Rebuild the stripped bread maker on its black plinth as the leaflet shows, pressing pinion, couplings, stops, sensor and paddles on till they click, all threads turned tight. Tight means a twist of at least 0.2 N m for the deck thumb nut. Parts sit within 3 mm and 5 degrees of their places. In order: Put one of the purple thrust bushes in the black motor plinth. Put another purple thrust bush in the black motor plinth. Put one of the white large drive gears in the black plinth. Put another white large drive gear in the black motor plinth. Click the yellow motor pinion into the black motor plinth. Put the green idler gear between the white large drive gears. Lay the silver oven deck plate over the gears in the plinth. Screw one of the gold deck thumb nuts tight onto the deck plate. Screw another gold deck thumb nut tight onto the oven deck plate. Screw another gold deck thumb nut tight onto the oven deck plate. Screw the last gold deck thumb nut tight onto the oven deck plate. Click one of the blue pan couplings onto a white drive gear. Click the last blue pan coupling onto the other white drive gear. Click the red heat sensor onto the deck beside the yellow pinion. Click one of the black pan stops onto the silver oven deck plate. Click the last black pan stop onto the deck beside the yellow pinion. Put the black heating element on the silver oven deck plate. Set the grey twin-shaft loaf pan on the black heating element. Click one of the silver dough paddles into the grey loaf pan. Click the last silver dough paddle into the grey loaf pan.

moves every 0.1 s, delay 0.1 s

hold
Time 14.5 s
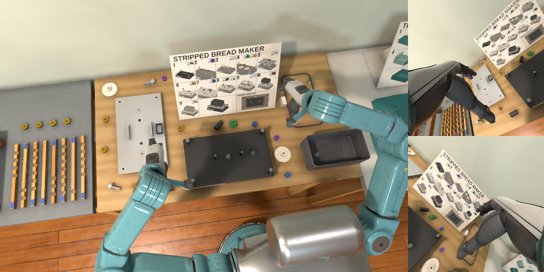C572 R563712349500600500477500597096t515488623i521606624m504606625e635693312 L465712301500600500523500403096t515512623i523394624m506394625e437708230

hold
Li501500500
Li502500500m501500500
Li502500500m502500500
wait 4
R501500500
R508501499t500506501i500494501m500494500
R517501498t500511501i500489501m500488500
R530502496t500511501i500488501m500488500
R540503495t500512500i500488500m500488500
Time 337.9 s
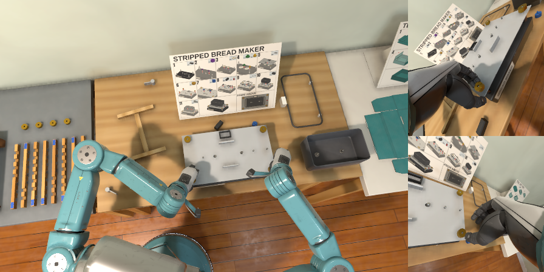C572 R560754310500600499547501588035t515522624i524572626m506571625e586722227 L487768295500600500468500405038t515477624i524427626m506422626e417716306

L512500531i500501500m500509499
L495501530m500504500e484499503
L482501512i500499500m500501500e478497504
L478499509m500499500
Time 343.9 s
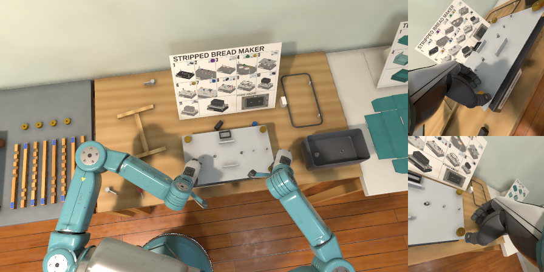C572 R561754309500600500547500588035t515522624i524572626m506571625e586722227 L486768304501600499476500403038t532481624i524429625m506429625e410716307

L483500471t482494500
L511500481500500500500
L528500490t500499500
L535500484t502500500e536497491
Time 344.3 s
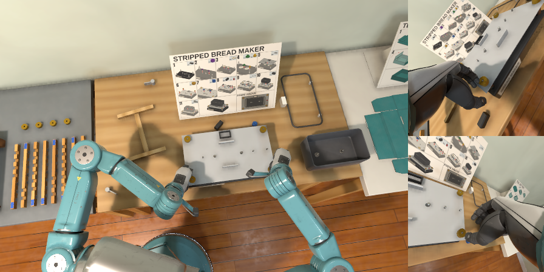C572 R560754310500600499547500588035t515522624i524572626m506571625e586722227 L482768297500600500478500402036t513477624i522424625m506428625e415716306

L521500490i501507500e521487493
L500500509500501500500m501509498e493486500
L486500521i500501500m500510498
L488500514m500507498
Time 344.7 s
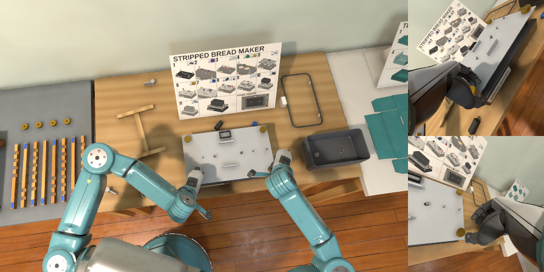C572 R560754309500600500547500588035t515522624i524572626m506571625e586722227 L488768297499600500477500403034t515477624i524429626m507427626e416712306

L497500504m500502500
Li500499500m500499500
Lm500498501
hold
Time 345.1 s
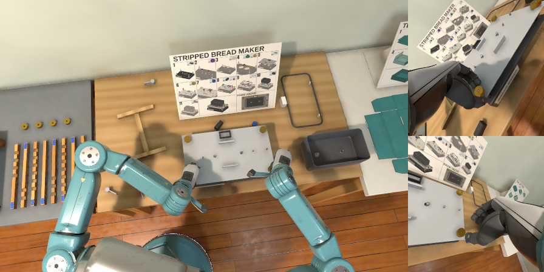C572 R560754309500600499547500588035t515522624i524572626m506571625e586722227 L486768299500600500477500403033t515478624i524429625m506430625e414712306

hold
hold
L512499508
L521498514
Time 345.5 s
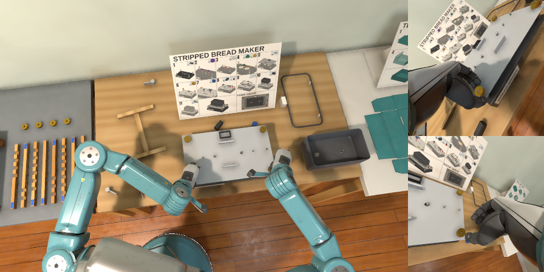C572 R560754309500600499547500588035t515522624i524572626m506571625e586722227 L487768300500600500477500403034t515478624i524429625m507429625e415712306

L508499508
L487500501
L477500506500500499500t500499500
L476500512
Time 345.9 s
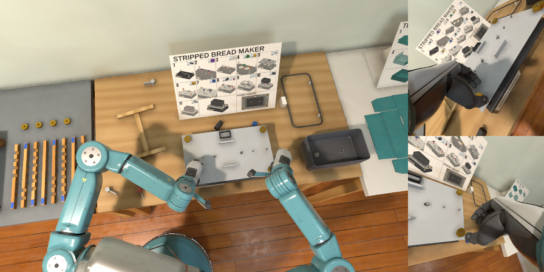C572 R560754309500600500547500588035t515522624i524572626m506571625e586722227 L487768302501600500477500403037t524481625i524429625m507429625e413713306

L475501494t490496499e482496502
L480501471t490489499e496494500
L501500472t497495499
L522500488t501499500
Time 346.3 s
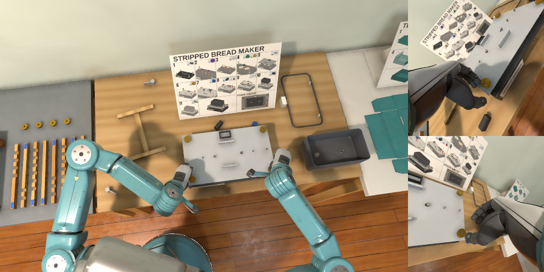C572 R560754309500600499547500588035t515522624i524572626m506571625e586722227 L480768296500600501478501402034t513477624i523426626m507429625e410711307

L533500489i501503500
L533500485
L525500505i500506499
L510501531i500502500m501509498
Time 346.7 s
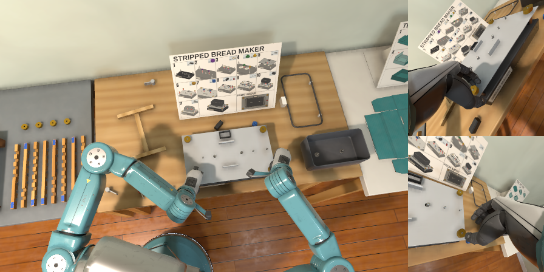C572 R560754309500600500547500588035t515522624i524572626m506571625e586722227 L492768295500600500478500403034t515477624i524429625m506427626e421712304

L492501530i499500500e481499505
L481501510i500499500m500500499
L478499506t499500500
L477500512t494499500m500499500
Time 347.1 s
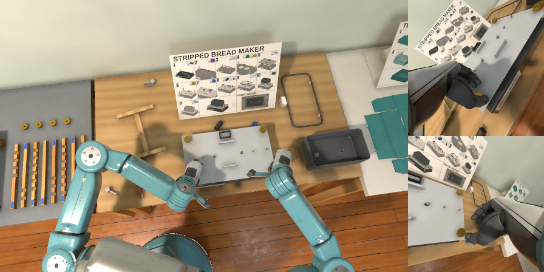C572 R560754309500600500547500588035t515522624i524572626m506571625e586722227 L487768302501600500477500403036t525480625i524429625m507429625e413712306

L475501494
L476501471t483494499
L498500473t489493498e511496498
L522500488t498498499
